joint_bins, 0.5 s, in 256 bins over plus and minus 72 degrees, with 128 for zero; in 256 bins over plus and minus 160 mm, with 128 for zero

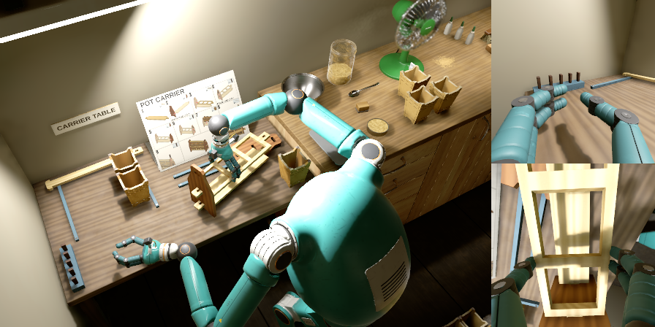R joints 125 29 -76 80 100 -94 -107, 487 68 125, 1 -3 -100, -99 -11 0, 105, tips 0 -63 146, 12 59 147, -12 59 147. L joints 12 48 4 122 142 69 -14, 497 540 68, 72 70 -2, 70 -72 -3, 19, tips 0 19 144, 12 -17 146, -12 -17 146. Torso joints 391. Base. Camera -416 754 1443, 49 -44 -75, -68 -73 -2

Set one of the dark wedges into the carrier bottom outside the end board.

128 128 128 128 128 128 128 183 128 128 128 128 128 128 128 128 128 167 118 128 92 124 159 119 45 128 128 128 128 128 128 128 128 128 128 128 128 128
